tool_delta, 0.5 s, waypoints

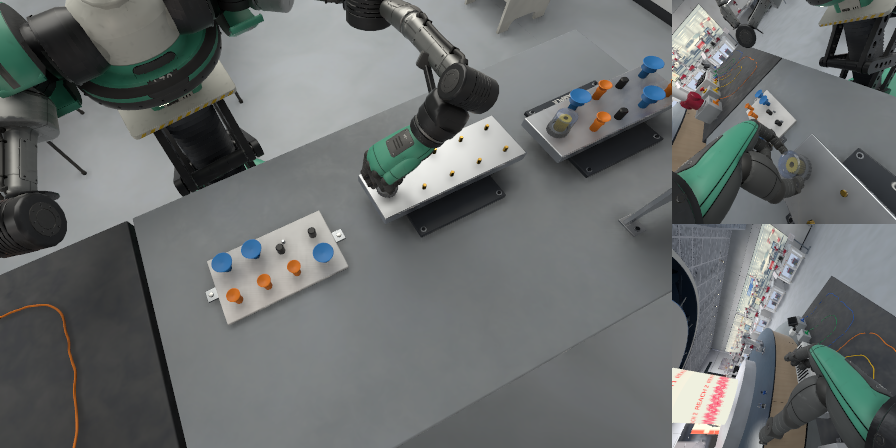R -655 173 93, 24 -10 -97, -91 32 -26, 96, tips 15 -12 123, 21 106 124, 4 106 125, -13 107 122, -28 104 102. L 52 561 360, 4 100 0, 97 -4 25, 26, tips 22 -17 125, 16 -71 125, 7 -45 63, -10 -41 56, -22 -41 51. Base. Camera 665, -7 90 44, 100 8 0

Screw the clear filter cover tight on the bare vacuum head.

R501499499500500500500 L501501500500500380505t494503500i499493500m500502511r500501508l500501506 B500500500
